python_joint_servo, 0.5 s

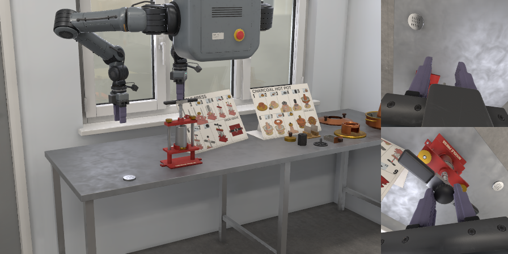R joints 96 7 -111 118 -70 -4 146, 311 -3 1086, 0 0 -100, -80 60 0, 32. L joints 90 58 -124 123 -60 -18 -114, 332 289 1006, 0 0 -100, 99 11 0, 42. Torso joints 608. Base. Camera -1715 1017 1529, 86 -45 -25, -47 -88 0
right.servo_j([1.667, 0.126, -1.931, 2.057, -1.220, -0.075, 2.541])
right.gripper.move(0.032)
left.servo_j([1.566, 1.015, -2.167, 2.145, -1.048, -0.315, -1.991])
left.gripper.move(0.042)
torso.move(0.608)
base.move(0.000, 0.000, 0.000)

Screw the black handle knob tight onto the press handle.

right.servo_j([1.652, 0.131, -1.908, 2.060, -1.250, -0.082, 2.936])
right.gripper.move(0.020)
left.servo_j([1.573, 1.018, -2.165, 2.151, -1.056, -0.311, -1.986])
torso.move(0.606)
